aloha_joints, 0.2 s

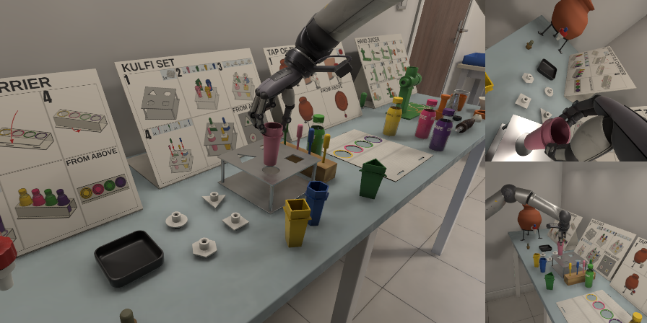R joints 150 39 -60 69 -130 71 72, 362 -568 173, 0 1 -100, 94 35 0, 31, tips 13 16 104, 20 60 105, 5 58 105, -8 36 47. Torso joints 696. Base. Camera 389 27 399, 5 -89 -46, -100 -6 2
[2.611, 0.684, -1.048, 1.213, -2.260, 1.234, 1.252, 0.38, 0.013, 0.016, 0.104, 0.020, 0.060, 0.105, 0.005, 0.058, 0.105, -0.008, 0.036, 0.047, 0.696, 0.000, 0.000, 0.000]

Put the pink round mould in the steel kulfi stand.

[2.570, 0.732, -1.014, 1.229, -2.241, 1.185, 1.199, 0.20, 0.014, 0.031, 0.101, 0.019, 0.052, 0.103, 0.005, 0.052, 0.103, -0.008, 0.036, 0.047, 0.696, 0.000, 0.000, 0.000]
